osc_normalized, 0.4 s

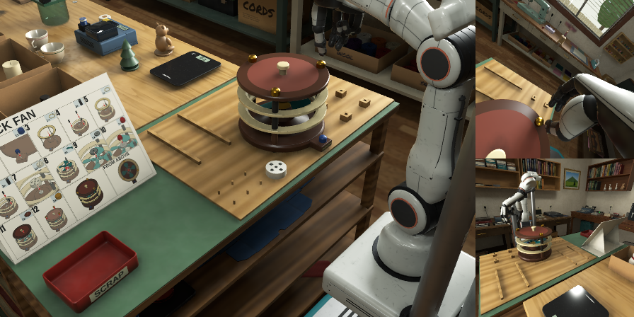R 495 -215 259, 0 0 -100, -3 -100 0, 33, tips 21 39 176, 34 94 178, 9 93 178, -14 57 94, -30 55 85. Base. Camera -240 860 883, 56 -54 -62, -71 -70 -3

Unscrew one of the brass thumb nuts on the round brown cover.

[0.060, 0.094, -0.182, 0.000, 0.000, 0.000, 0.52, 0.000, 0.000, 0.000, 0.000, 0.000, 0.000, 0.000, 0.000, 0.000, 0.000, 0.000, 0.000, 0.000, 0.000, 0.000, 0.000, 0.000, 0.000]
